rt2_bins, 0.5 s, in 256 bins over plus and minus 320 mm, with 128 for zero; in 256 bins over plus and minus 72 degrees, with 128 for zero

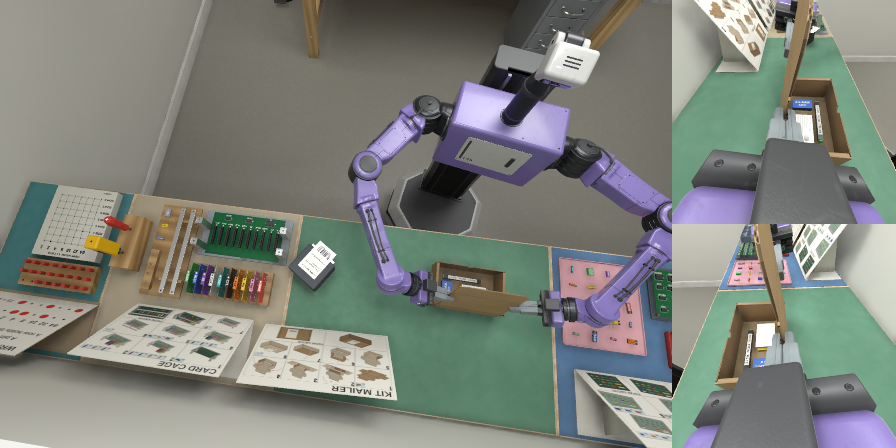R 600 -9 166, -9 91 -40, 97 18 19, 5. L 566 183 167, 23 -89 -40, -97 -17 -19, 4. Base. Camera 795 -285 1243, -27 -11 -96, -33 94 -2

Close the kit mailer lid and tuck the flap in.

0 115 126 121 136 86 126 249 115 125 121 136 86 127 255 128 128 128
